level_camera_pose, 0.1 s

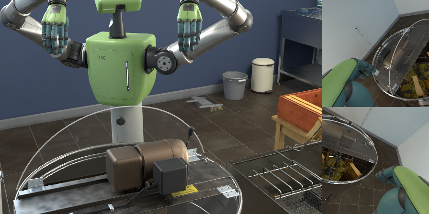R -335 338 1444, 0 100 0, 1 0 -100, 96, tips 15 -12 123, 21 106 124, 4 106 125, -13 107 122, -28 104 102. L 63 332 1390, -5 99 -11, 4 12 99, 90, tips 15 6 124, 21 -99 126, 4 -100 125, -13 -100 122, -28 -100 105. Camera 1737, -1 36 93, 100 2 0
R416584611500600500501500400096t500500500i500500500m500500500r500500500l500500500 L516583597495599489504512599090t500500500i500500500m500500500r500500500l500500500

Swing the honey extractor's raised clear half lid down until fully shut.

L517583597484594471514531594070t500488500i500512500m500512500r500512500l500504502
